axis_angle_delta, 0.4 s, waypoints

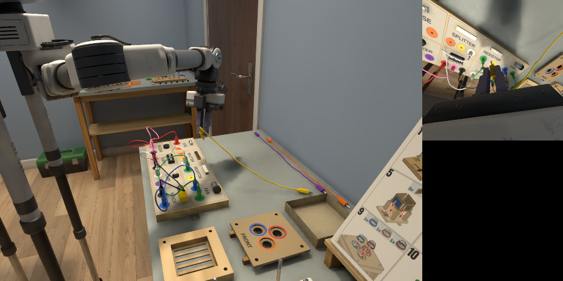R 640 -121 957, -16 -17 -97, 73 -69 0, 12. Base. Camera 455 -869 1285, 25 87 -43, 96 -28 -3

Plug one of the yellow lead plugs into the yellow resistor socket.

position: -3.8 -3.5 -2.0; rotation: -0.56 0.62 -0.55 17.6; gripper: 0.0
